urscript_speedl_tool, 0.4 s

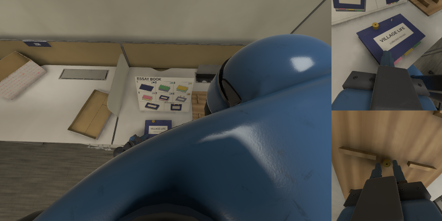R 580 848 404, 0 100 0, 38 0 -93, 34. L -147 844 159, 59 56 57, 69 1 -72, 0. Base. Head -34 66. Camera 1635, 0 92 40, 100 0 0

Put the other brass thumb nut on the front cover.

speedl(in_tool([0.002, 0.000, 0.030, -0.01, 0.01, -0.04]), a=5) # right
rq_move(162) # right
speedl(in_tool([0.000, 0.000, 0.000, 0.00, 0.00, 0.00]), a=5) # left
rq_move(255) # left
set_base([0.000, 0.000, 0.000])
set_head([0.00, 0.00])
